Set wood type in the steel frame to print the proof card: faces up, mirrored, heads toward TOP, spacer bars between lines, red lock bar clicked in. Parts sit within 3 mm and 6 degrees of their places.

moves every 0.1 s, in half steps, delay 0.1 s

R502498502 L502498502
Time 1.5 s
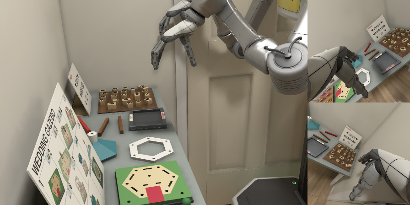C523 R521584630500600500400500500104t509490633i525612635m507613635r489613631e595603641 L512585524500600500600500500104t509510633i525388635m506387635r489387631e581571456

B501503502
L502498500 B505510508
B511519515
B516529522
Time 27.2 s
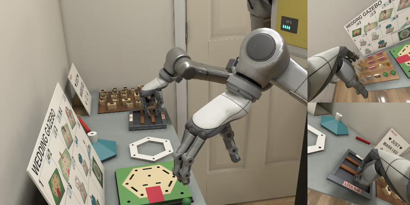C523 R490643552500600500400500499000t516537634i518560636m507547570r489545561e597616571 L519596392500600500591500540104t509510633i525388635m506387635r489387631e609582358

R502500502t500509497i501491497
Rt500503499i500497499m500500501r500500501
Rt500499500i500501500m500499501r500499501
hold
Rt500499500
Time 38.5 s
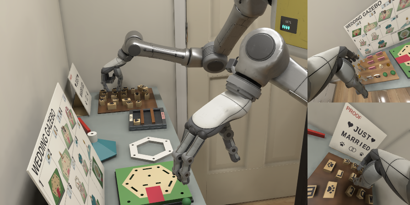C523 R448635606501600500401500511015t515528634i517573636m507546580r489543571e558601593 L519596393500600500591500540104t509510633i525388635m506387635r489387631e609582358

R502502498
hold
hold
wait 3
R504496498
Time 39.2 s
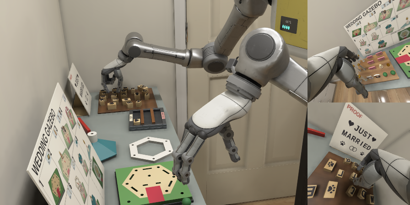C523 R448637606500600500401500511015t515528634i517573636m507546580r489543571e558602593 L519596393500600500591500540104t509510633i525388635m506387635r489387631e609582358

hold
hold
hold
R502506498500498500500
R502514498
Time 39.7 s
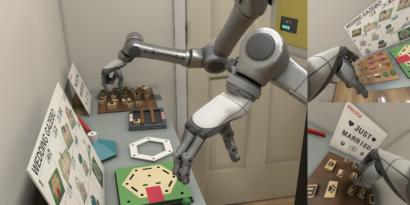C523 R448636606500600501401500511015t515528634i517573636m507546580r489543571e558602593 L519596393500600500591500540104t509510633i525388635m506387635r489387631e609582358

R502518498500498500500
R504520498t500502500i499498500
R504514498t501505500i500494500
R502506498t501505500
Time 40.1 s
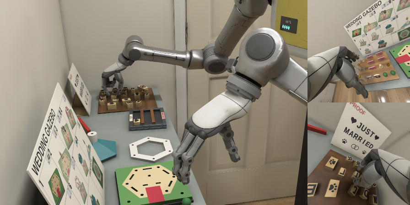C523 R448641606501600500400501509015t515529634i516573636m507546580r489543571e559602592 L519596393500600500591500540104t509510633i525388635m506387635r489387631e609582358

Rt501505500i501494500m499501501
R502498500t500502499i500496499
Rt501506498i501492497m500500499r500500499
Rt501511497i502488496m500500496r500500497
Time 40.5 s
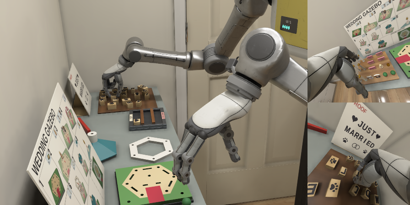C523 R448642605500600500400500509010t515532635i517569636m506547580r489543571e559603592 L519596393500600500591500540104t509510633i525388635m506387635r489387631e609582358

Rt501513497
Rt501513497i501490497m500500497r500500497
R502492498t501512497m500500497r500500497
R502468498t501512497m500500497r500500497
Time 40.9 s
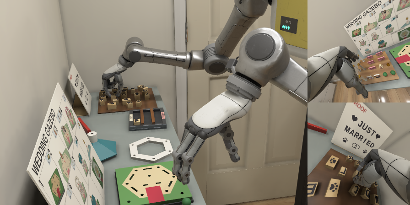C523 R448642606500600500400500509009t516532634i517567635m507547576r489544568e559603592 L519596393500600500591500540104t509510633i525388635m506387635r489387631e609582358

R502444498500498500500t501512497m500500497r500500497
R505440492498488496500t501512497m500500497r500501497
R509452485499476492500
R512472471501458484500t501512497m500500497r500501498
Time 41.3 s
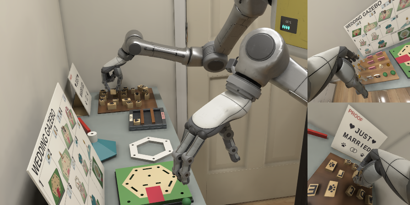C523 R448633605501600500400501506009t516532634i517567635m507547573r489544564e558600595 L519596393500600500591500540104t509510633i525388635m506387635r489387631e609582358

R515490459504440478500
R518496453504430476500t501512497m500500497r500501498
R522498449506424476500
R524496448510424479500t501512497m500501498r500501499
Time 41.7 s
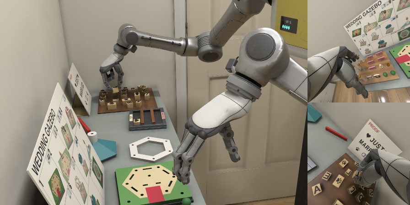C523 R451630599512599505405513473009t516532634i516567635m507547570r489545562e553591603 L519596393500600500591500540104t509510633i525388635m506387635r489387631e609582358

R524496448511424483500
R526498446511424487500t501512497e460474501
R528498446511424489500t501512497e466480497
R528498448509422493500t501512497e470482498
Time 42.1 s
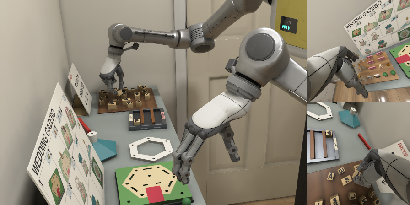C523 R457630587518595525442531425009t516532634i516568635m507548567r489546560e545584607 L519596393500600500591500540104t509510633i525388635m506387635r489387631e609582358

R528498450506424494500t501512497
R530498448502424496500t501512497
R530498450500424498500t501512497
R530498452496424498500t501512497
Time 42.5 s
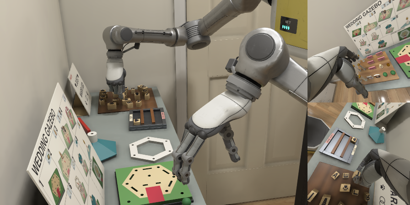C523 R461630576503593537492538408009t516532634i516568635m507548567r489546560e541580607 L519596393500600500591500540104t509510633i525388635m506387635r489387631e609582358

R530498454492424497500t501512497
R530498454488424495500t501512497
R528498454487424491500t501512497
R526496454485424487500t501512497e459472491
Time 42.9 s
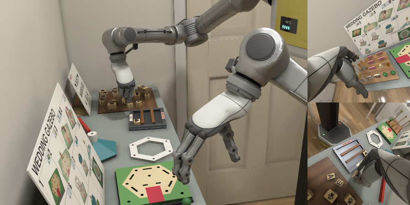C523 R467630566485594530544533417009t516533634i516568635m507548567r489546560e538577607 L519596393500600500591500540104t509510633i525388635m506387635r489387631e609582358

R524496454485424485500t501512497e446456492
R523498456485424481500t501512497e433440487
R521498455488424477500t501512497e424432476
R519496457492430475500t501511497e423440462
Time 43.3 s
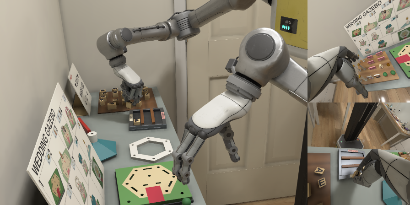C523 R471630555483598510586519452009t516533634i516568635m507548567r489546560e528568606 L519596393500600500591500540104t509510633i525388635m506387635r489387631e609582358

R519496461494436475500t501511497e427454452
R514502471495452482500t501512497e443470456
R510508479499468488500t501512496e461484463
R507512488501484492500t501512496e476492474
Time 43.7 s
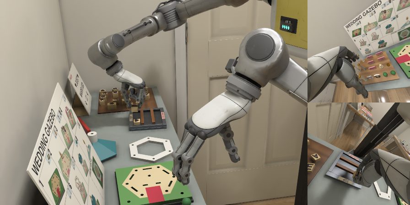C523 R475630547497600501600503496009t516533634i516568635m507548567r489546560e514558599 L519596392500600500591500540104t509510633i525388635m506387635r489387631e609582358

R504512496500494496500t501511497e485494485
R502508500t501511497e491494491
R502504500t501511497e494492496
Rt501511497
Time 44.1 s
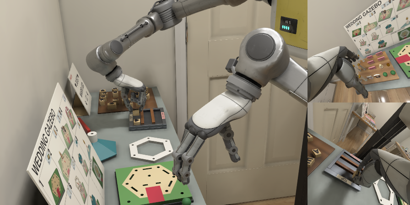C523 R476633546501600501600499503009t516533634i516568635m507548567r489546560e510556595 L519596393500600500591500540104t509510633i525388635m506387635r489387631e609582358

Rt501511497
Rt501511497
Rt501511497
Rt501511497
R504502500496498502500t501511497
R506508500494498504500t501511497
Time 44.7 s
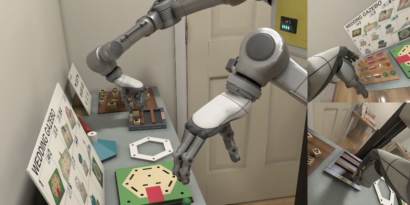C523 R476633546501600501600499503009t516533634i516568635m507548567r489546560e510555595 L519596393500600500591500540104t509510633i525388635m506387635r489387631e610582358

R506512500t501511497
R504514500t501511497
R502518500t501511497
R502518498t501511497
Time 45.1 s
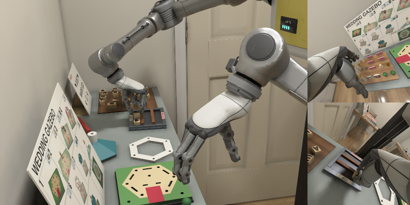C523 R476636546500600498600501504009t516533634i516568635m507548567r489546560e511556596 L519595393500600500591500540104t509510633i525388635m506387635r489387631e610582358

R502514496t501511497
R502506498t500509498i501492498
R502500498t500503499i500497499
Rt500499500i500501500
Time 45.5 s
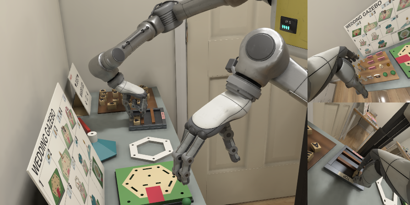C523 R476640545500600498600500504009t516533634i516568635m507548567r489546560e511558595 L519596393500600500591500540104t509510633i525388635m506387635r489387631e610582358

hold
R502498500t500499500i500501500
Rt500499500
Rt500497500i500503500
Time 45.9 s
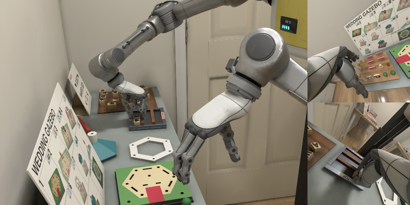C523 R476640545500600498600501504012t515531634i516570636m507548567r489546560e511558595 L519596393500600500591500540104t509510633i525388635m506387635r489387631e610582358

Ri500504500
Ri500503500
Ri500501500
hold
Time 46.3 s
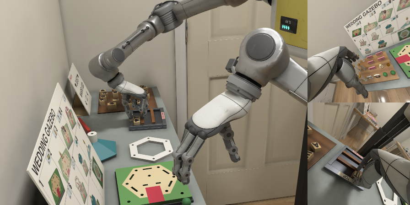C523 R476640545500600498600501504016t515528634i516573635m507548567r489546560e511558595 L519596393500600500591500540104t509510633i525388635m506387635r489387631e610582358

hold
R502468500
R502442500
R502444504498510504500m500499505r500498504
R501462510497524510500m500498508r500497507
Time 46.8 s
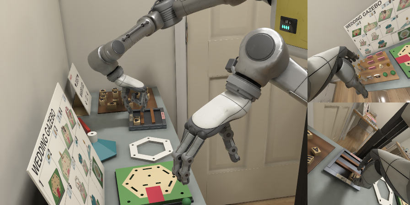C523 R476632545499600498600501503016t515528634i516573635m507548568r489546561e511555597 L519596393500600500591500540104t509510633i525388635m506387635r489387631e609582358

R501478518497542518500m500498508r500498507
R500492524496560526500t500499500m500500505r500500506
R500498528498570530500m500501504
R498498528500574530500m500500502r500500503
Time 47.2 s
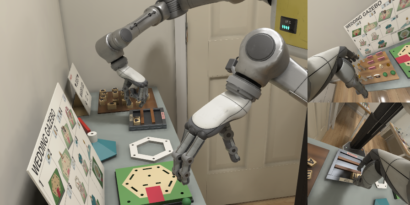C523 R475629550483598500593516468016t515528634i516573635m507546577r489544569e518548607 L519596393500600500591500540104t509510633i525388635m506387635r489387631e610582358

R496498526502574528500m500500502e548458550
R496500526504576524500m500500502
R496500526504576520500
R494500526503574516500
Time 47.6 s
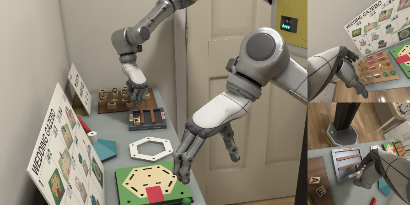C523 R473629556469593518558533425016t515527634i516573635m507546579r489543571e529540618 L519596393500600500591500540104t509510633i525388635m506387635r489387631e610582358

R492498527499574514500
R492498527497574512500
R492498527493572512500
R492500529489570511500
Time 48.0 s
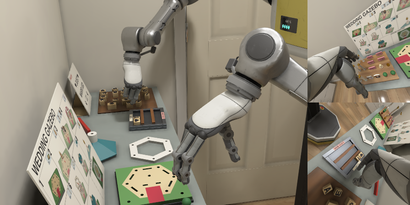C523 R471629563476591534507536407016t515527634i516573635m507546580r489543571e535536623 L519596393500600500591500540104t509510633i525388635m506387635r489387631e610582358

R492498531485570513500
R492498531485568515500
R492500531483566519500e565554521
R494500532482564523500e579584516
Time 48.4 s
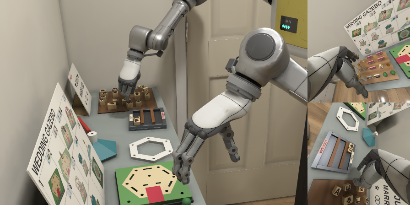C523 R469628569485593534457525413016t515527634i516573635m507546580r489543571e544538628 L519596393500600500591500540104t509510633i525388635m506387635r489387631e610582358

R496500532484560525500
R496500530488556525500
R498504524492542521500
R501508516497528516500
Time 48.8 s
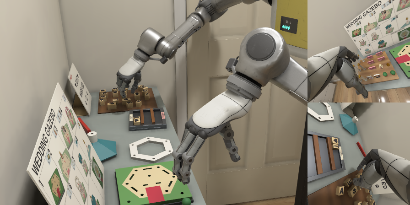C523 R467629575483594529422505438016t515527634i516573635m507546580r489543571e561556629 L519595393500600500591500540104t509510633i525388635m506387635r489387631e609582358

R499510508499516510500
R502512502
hold
hold
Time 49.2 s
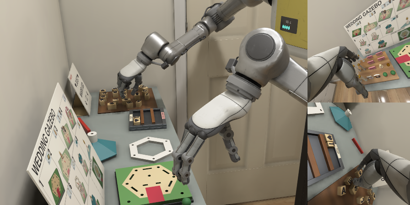C523 R467631577481594530416500445016t515527634i516573635m507546580r489543571e568567627 L519596393500600500591500540104t509510633i525388635m506387635r489387631e609582358

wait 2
R502498498
Re509528487
Re522556472
Re527570462
